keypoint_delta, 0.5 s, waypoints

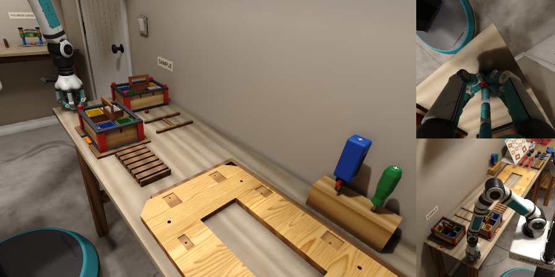R -572 470 1013, 0 100 0, 77 0 64, 13, tips 0 -15 146, 13 -4 146, 8 11 146, -9 12 146, -14 -5 145. Base. Camera 484, 3 51 86, 100 -7 0

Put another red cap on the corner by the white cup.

R505419499511500508491500491t500508497i488504494m493490494r507490494l511504494 B500500500
